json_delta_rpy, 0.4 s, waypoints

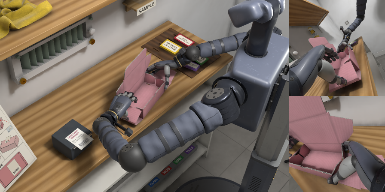R 476 -106 899, 0 79 -62, 100 0 0, 96, tips 11 -12 121, 18 115 118, 3 112 123, -12 114 117, -28 104 103. L 464 120 938, 2 -68 -73, -3 73 -68, 66, tips 15 6 124, 21 -75 126, 4 -75 125, -13 -76 121, -27 -78 109. Base. Camera -164 1223 2268, 33 -63 -70, -87 -50 5

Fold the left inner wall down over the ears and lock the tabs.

{"right": {"position": {"x": -4.2, "y": 10.0, "z": -0.5}, "rotation": {"roll": 0.0, "pitch": 0.4, "yaw": 1.3}, "grip": 0.98, "thumb": {"thumb_x": 3.7, "thumb_y": 13.8, "thumb_z": 3.2}, "index": {"index_x": 2.2, "index_y": -9.0, "index_z": 3.9}, "middle": {"middle_x": 1.8, "middle_y": -12.0, "middle_z": 2.3}, "ring": {"ring_x": 0.0, "ring_y": -0.2, "ring_z": 0.1}, "little": {"little_x": -0.1, "little_y": 0.8, "little_z": -0.1}}, "left": {"position": {"x": -1.7, "y": -17.1, "z": 2.0}, "rotation": {"roll": -0.1, "pitch": -0.1, "yaw": -1.6}, "grip": 0.51, "thumb": {"thumb_x": 2.2, "thumb_y": -49.0, "thumb_z": -5.9}, "index": {"index_x": -0.3, "index_y": 0.0, "index_z": -0.1}, "little": {"little_x": 0.0, "little_y": -0.1, "little_z": 0.0}}}
